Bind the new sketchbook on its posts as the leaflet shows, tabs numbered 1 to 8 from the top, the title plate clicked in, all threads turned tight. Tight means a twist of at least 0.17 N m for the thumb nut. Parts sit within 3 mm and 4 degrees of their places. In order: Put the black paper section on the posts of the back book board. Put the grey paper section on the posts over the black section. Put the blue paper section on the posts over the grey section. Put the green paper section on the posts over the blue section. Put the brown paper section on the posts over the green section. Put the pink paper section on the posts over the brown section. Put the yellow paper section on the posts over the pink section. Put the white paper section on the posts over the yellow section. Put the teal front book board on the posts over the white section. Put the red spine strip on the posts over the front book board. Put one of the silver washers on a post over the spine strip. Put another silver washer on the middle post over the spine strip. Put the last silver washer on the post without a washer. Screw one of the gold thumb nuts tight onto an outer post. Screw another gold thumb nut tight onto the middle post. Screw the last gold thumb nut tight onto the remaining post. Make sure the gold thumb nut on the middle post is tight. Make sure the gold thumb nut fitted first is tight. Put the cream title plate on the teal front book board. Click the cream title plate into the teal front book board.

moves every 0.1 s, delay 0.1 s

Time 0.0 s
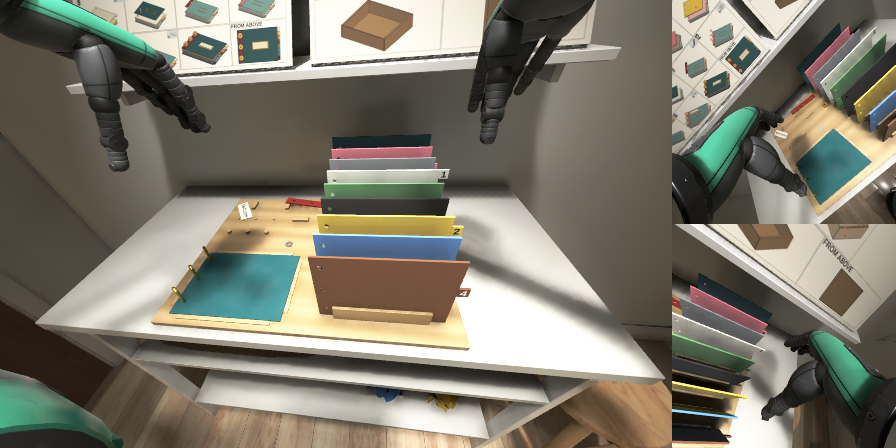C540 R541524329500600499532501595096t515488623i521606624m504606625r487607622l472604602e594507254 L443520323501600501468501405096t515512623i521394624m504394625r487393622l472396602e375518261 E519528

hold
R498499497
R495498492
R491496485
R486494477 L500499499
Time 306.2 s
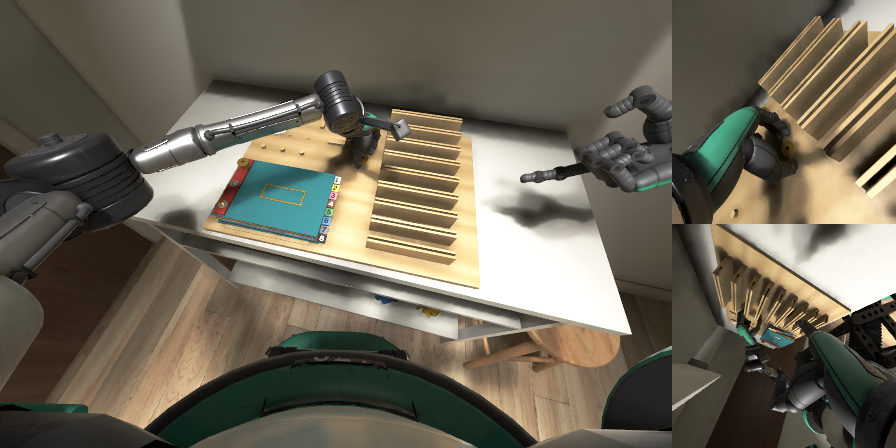C561 R575550317410473533469595493056t517521606i526643597m506540564r490538559l479538554e615566222 L512603357501600500454501411039t515480624i524427626m506427625r490460566l478461559e424554297 E501552

L499502499
hold
Li500500499
Lt500497500i500504499m500503500
Lt500495500i500505500m500505500
hold
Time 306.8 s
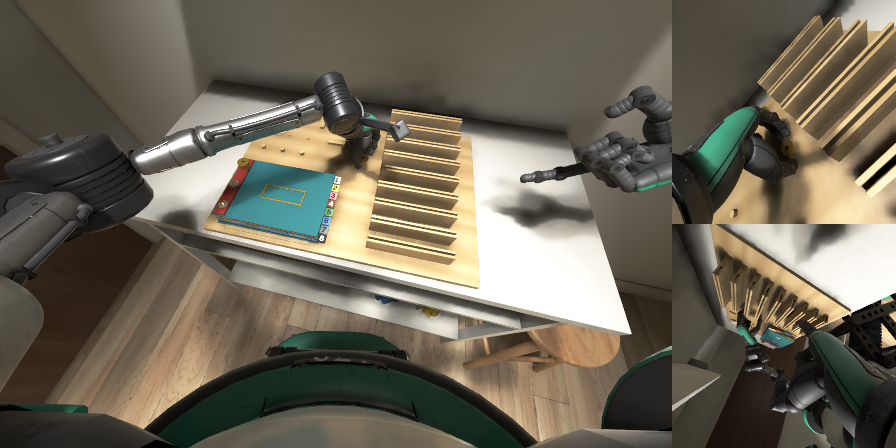C561 R575550317410473533469595494056t517521606i526643597m506540564r490538559l479538554e615566222 L512603357501600500454501411035t515479624i524429625m506428625r490460566l478461559e423554297 E501552

L500502500t500495500i500504500m500505500
Lt500495500i500505500m500505500
Lt500495500i500505500m500505500
Lt500493500i500505500m500505500
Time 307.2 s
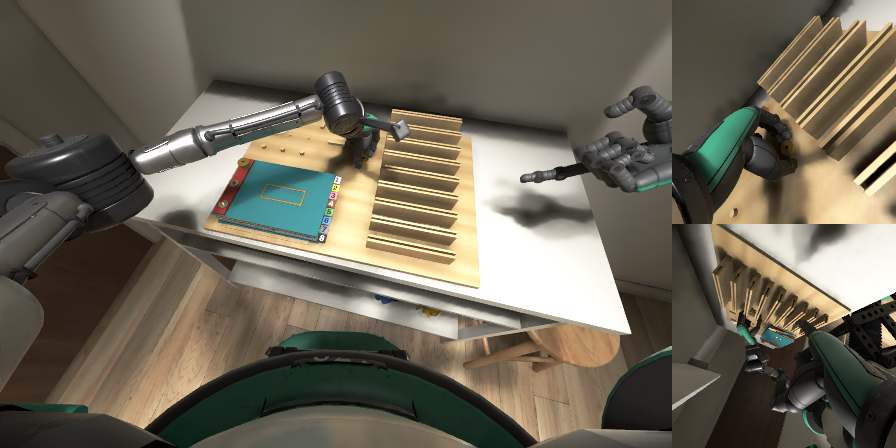C561 R575550317410473533469595494056t517521606i526643597m506540564r490538559l479538554e615566222 L512603357501600500454500411028t515478625i524435625m506435625r490460566l478461559e424554297 E501552

Li500505500m500505500
Lt501491499i500505500m500505500
Lt501490499i500505500m500506500
Lt501490499i500506500m500506500
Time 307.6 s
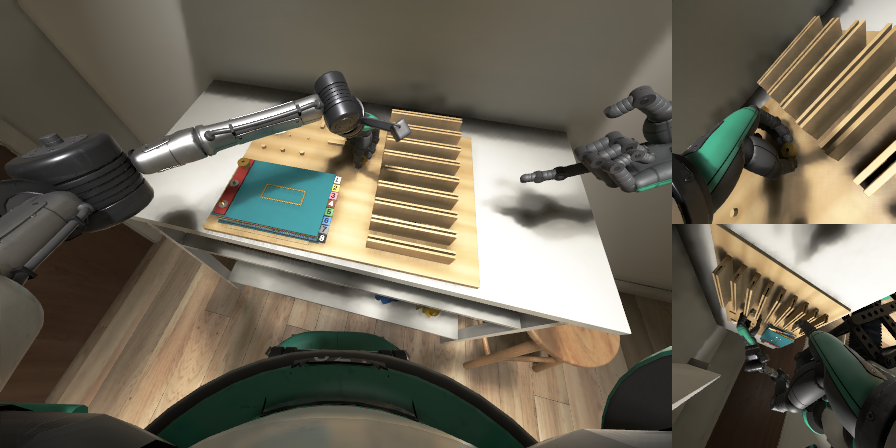C561 R575550317410473533469595494056t517521606i526643597m506540564r490538559l479538554e615566222 L512603357501600500454500411021t515477625i524441626m506441626r490460566l478461559e424554297 E501552

Lt500495499i500506500m500503500
Lt501489498i499502499m500502499
Lt502481495i498505497m499505496r500499498l501500499
Lt503472492i498508496m499509495r500500497l501500497
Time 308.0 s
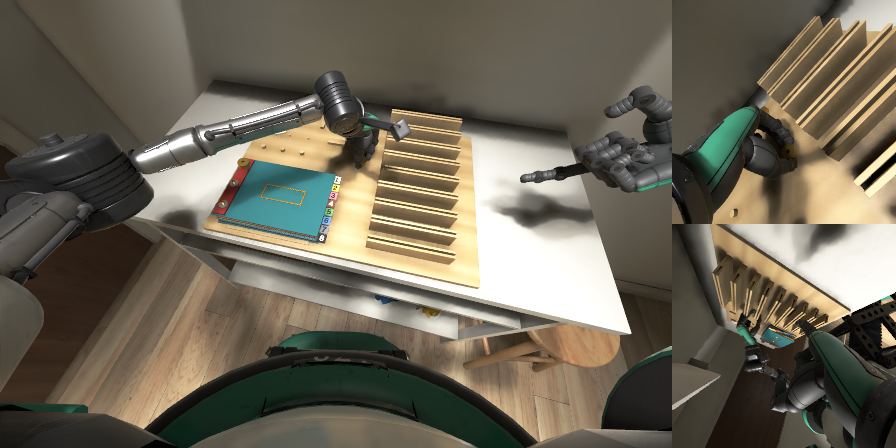C561 R575550317410473533469595494056t517521606i526643597m506540564r490538559l479538554e615566222 L512603357501600500454500411018t515476625i524443625m506443625r490460565l479461559e424554297 E501552

Lt503471491i498510496m499509495r500500497
L500501501t502473492m500509496r500500497l501500497e500496501
L499496501t502474492r500500497
L497489500500499500500r500500497l500500498
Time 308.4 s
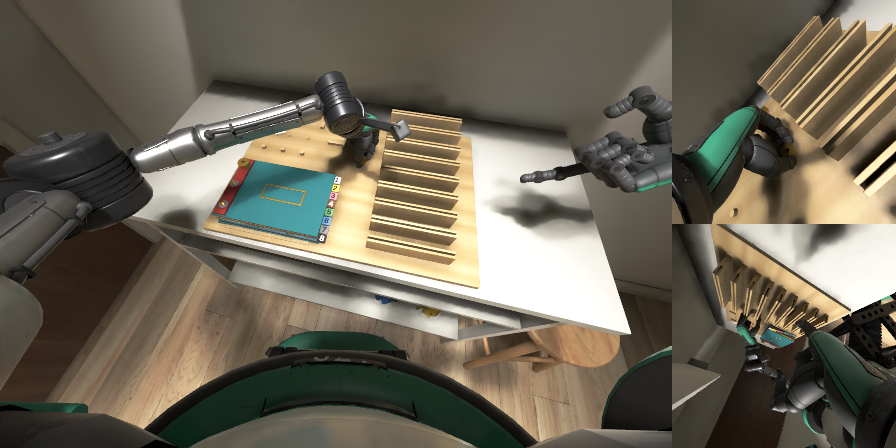C561 R575550317410473533469595494056t517521606i526643597m506540564r490538559l479538554e615566222 L512603357501600500454500411016t515473625i524442625m506443625r490460561l479461555e423553297 E501552

L486481495500495500500t502475492r500500497l500500498
L473476490500491500500
L462475487500487500500i497512495m499510495r500499497l500499498
L457476484500485500500
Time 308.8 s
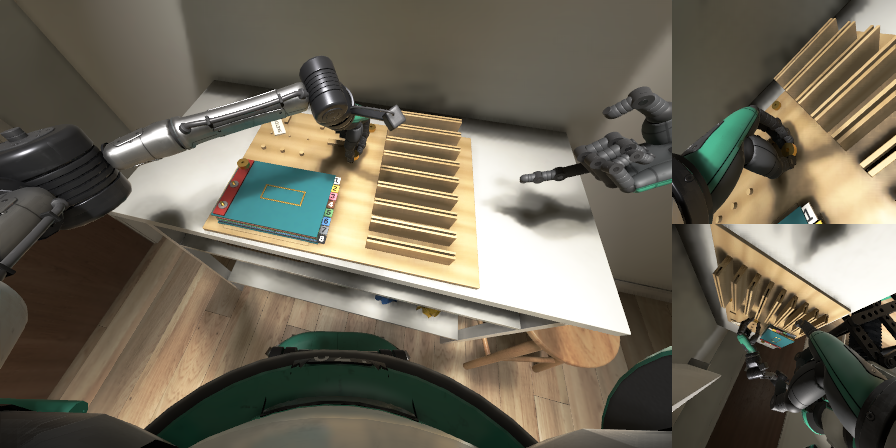C561 R575550317410473533469595493056t517521606i526643597m506540564r490538559l479538554e614566222 L502594354501600500465501406016t515473625i524442626m506443625r491460558l479460553e415551295 E501552

L453482483500484501500e465491486
L451488482499484501500r499499499l500499499e464492482
L450494482499484501500e464493479
L449498481499484500500
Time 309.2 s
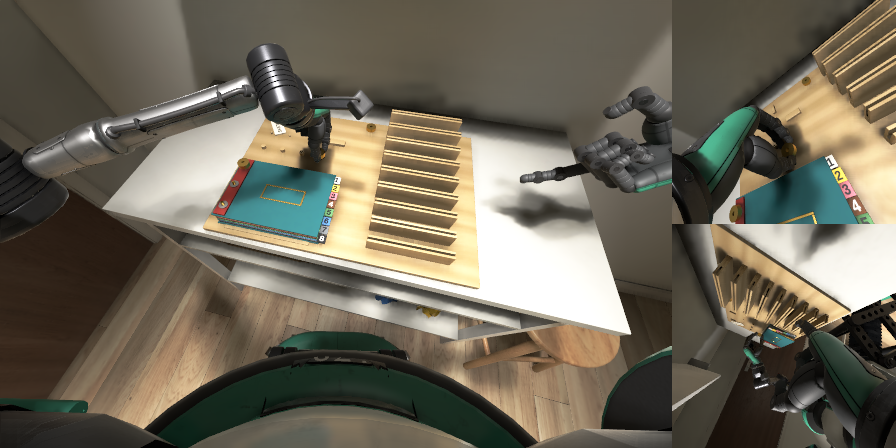C561 R575550317410473533469595493056t517521606i526643597m506540564r490538559l479538554e614566222 L482588346501600501487501401016t515473625i523442625m506443625r490459557l478459551e400548288 E501552

L449500481499484500500r500498499l500499499
L449499481499484501500
L449499481499484501500
L450499482500485501500
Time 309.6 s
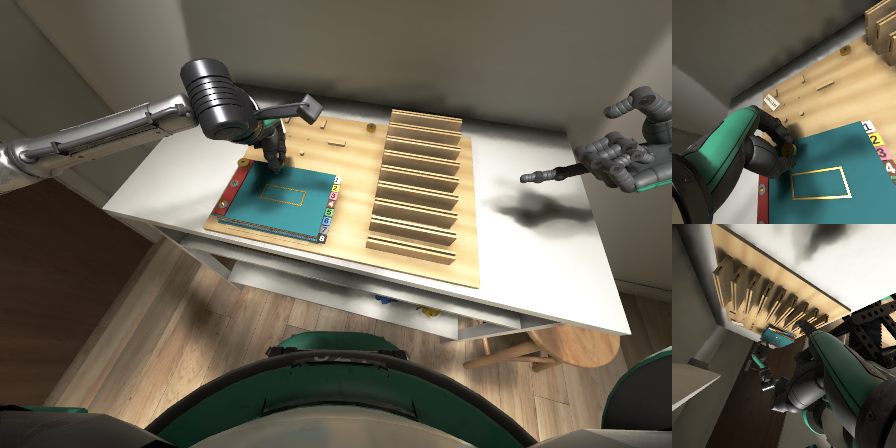C561 R575550317410473533469595493056t517521606i526643597m506540564r490538559l479538554e615566222 L461588338501600500510500401016t515473625i523442625m506443625r490457556l478458551e386545275 E501552

L453499483499486500500
L458498485499487500500
L472502490499490501500
L487506495500494501500
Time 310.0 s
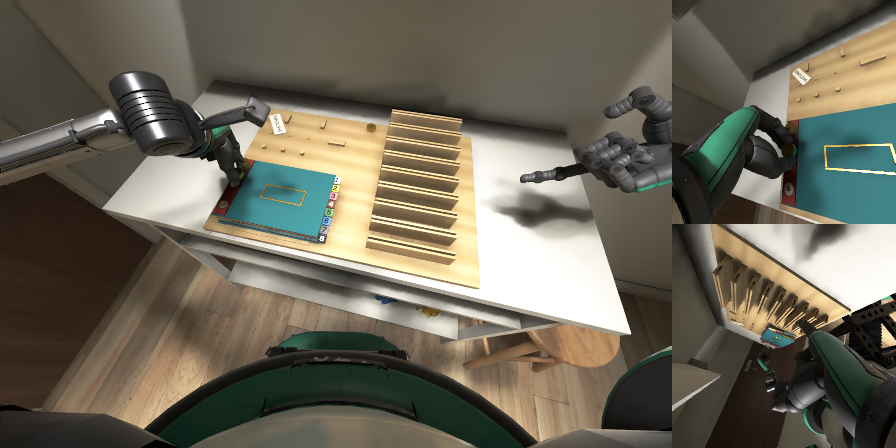C561 R575550317410473533469595494056t517521606i526643597m506540564r490538559l479538554e615566222 L444587332500600500528500404016t515473625i523442625m506443625r490457556l478458550e378541263 E501552

L496506499
hold
hold
hold
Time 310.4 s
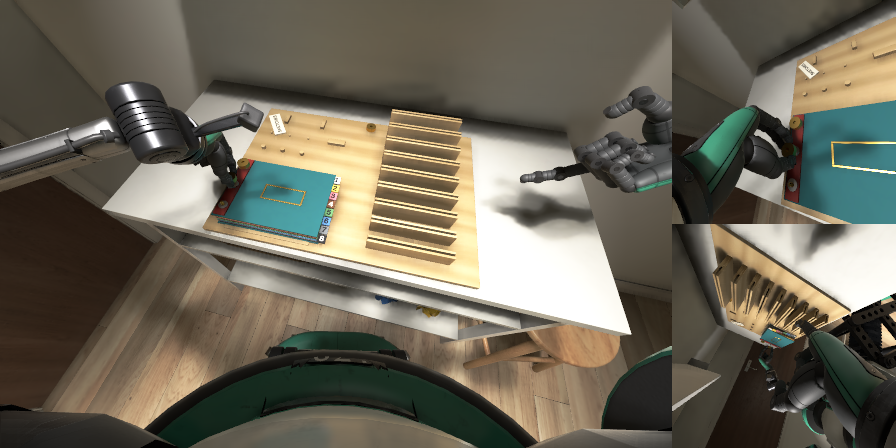C561 R575550317410473533469595493056t517521606i526643597m506540564r490538559l479538554e615566222 L443589332500600500530500405016t515473625i523442625m506443625r490457556l478458550e377541262 E501552

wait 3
L500501501t501476492
L500503502
L500505501
L500505501
L500505500
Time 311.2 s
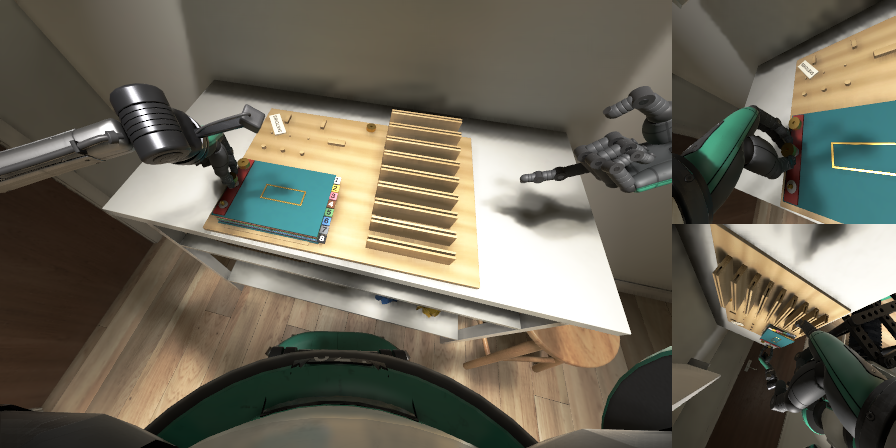C561 R575550317410473533469595493056t517521606i526643597m506540564r490538559l479538554e615566222 L443591332500600500530500405016t514473625i523442625m506443625r490457556l478458550e377542263 E501552

L500504500
hold
hold
hold
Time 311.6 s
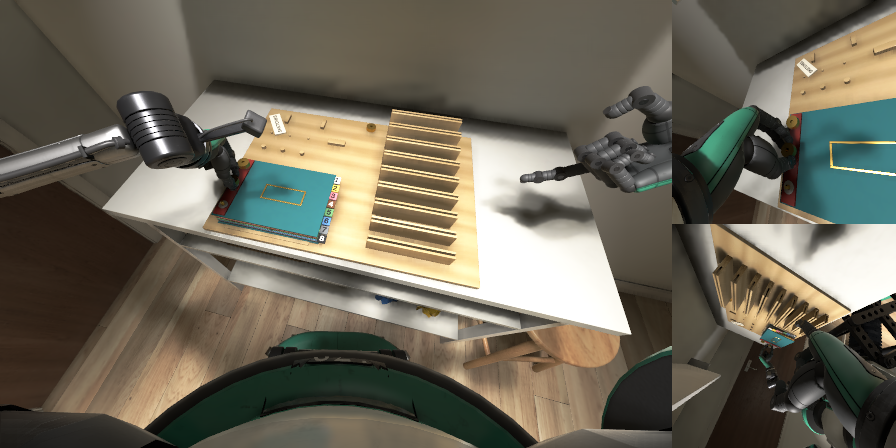C561 R575550317410473533469595493056t517521606i526643597m506540564r490538559l479538554e615566222 L443592332500600500530500405016t514473625i523442625m506443625r490457556l478458550e377542263 E501552

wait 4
L501500500500511500500t502478494i498510496m500509496
L501500500500524500500t502480495i499510497m500508497
L501500499499537500500t501481495i499509497m500507497
L502501499499546500500t501482495
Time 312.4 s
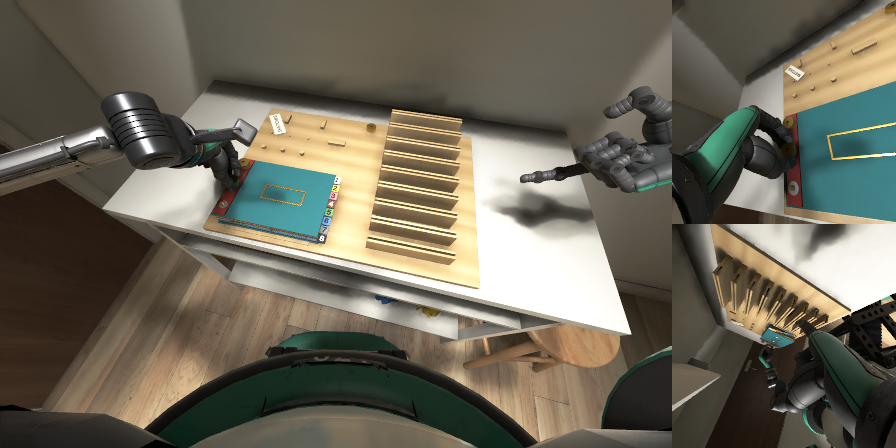C561 R575550317410473533469595494056t517521606i526643597m506540564r490538559l479538554e615566222 L443592333499600500499500400016t514473625i524442626m506442626r490457556l478458550e374539257 E501552

L502501499499548499500
L501501498500546499500t501483496
L501501498500545499500i498508497
L501501498500545499500t501484496m500507497e501498505
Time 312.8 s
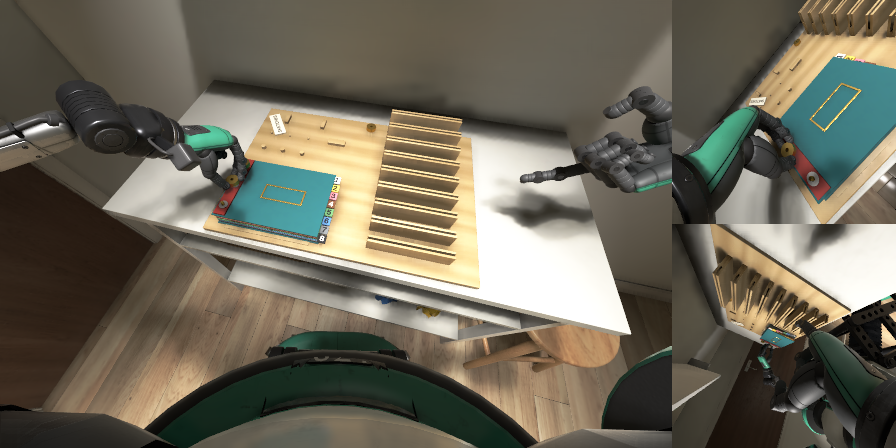C561 R575550317410473533469595493056t517521606i526643597m506540564r490538559l479538554e615566222 L443592332499600500437500422016t514473625i524442625m506442626r490457556l478458550e372536252 E501552

L501501498499545499500
L500501498499548500500t502484496
L500501498499552500500
L499501498500554499500
